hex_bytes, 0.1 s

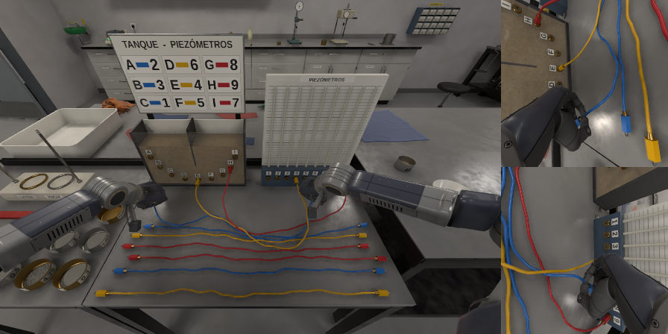R 237 557 443, 47 87 14, -65 23 73, 0, tips 18 40 105, 19 55 108, 6 44 63, -10 41 57, -22 41 52. L -361 574 438, -44 86 26, -74 -18 -65, 0, tips 17 -40 106, 19 -54 108, 6 -44 67, -10 -41 60, -22 -40 54. Base. Head 0 41. Camera 619, 0 66 75, 100 0 0

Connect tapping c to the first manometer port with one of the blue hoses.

86393A76078B7CC6BDFE980781D7E280B7E77E68008008008008008008008008007B979B7D18897E193EFFF800800800800800800800800800800800800800800800800800800800800
